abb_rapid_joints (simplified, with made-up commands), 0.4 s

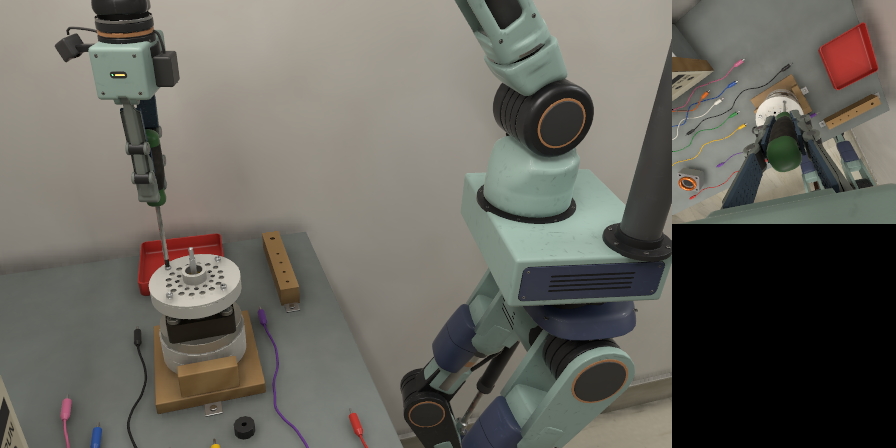R joints -10 29 -2 77 2 73 13, 573 87 293, 0 1 -100, -8 -100 -1, 26. Torso joints 386. Base. Camera 385 810 642, -6 -86 -51, -100 7 0
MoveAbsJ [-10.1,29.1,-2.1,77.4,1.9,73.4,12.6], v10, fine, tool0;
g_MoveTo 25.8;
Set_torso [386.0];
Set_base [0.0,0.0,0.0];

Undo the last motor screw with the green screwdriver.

MoveAbsJ [-3.7,29.2,7.5,78.0,-3.1,72.8,-32.9], v100, fine, tool0;
g_MoveTo 0.0;
Set_base [0.2,-0.1,0.0];
